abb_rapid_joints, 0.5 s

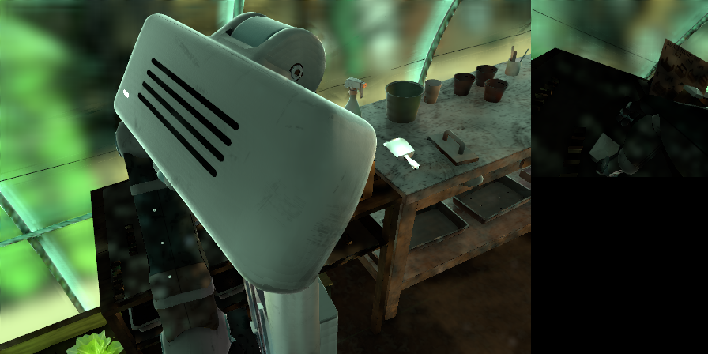R joints 94 28 130 -18 25, 54 -491 71, 25 -11 -96, -41 -91 0, 71, tips 15 4 124, 24 89 126, 7 89 126. Torso joints 679. Base. Camera 5 387 908, -19 -76 -62, -94 31 -10
MoveAbsJ [94.0,28.2,130.0,-17.9,25.3], vmax, fine, tool0;
g_MoveTo 70.5;
Set_thumb [15.5,3.8,124.4];
Set_index [23.9,89.3,125.6];
Set_middle [6.7,89.3,125.6];
Set_torso [678.6];
Set_base [0.0,0.0,0.0];

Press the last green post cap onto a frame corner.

MoveAbsJ [93.9,30.0,130.1,-19.8,25.4], vmax, fine, tool0;
Set_thumb [15.6,3.4,124.3];
Set_index [24.0,89.7,125.5];
Set_middle [6.7,89.7,125.5];
Set_base [0.2,0.0,0.0];
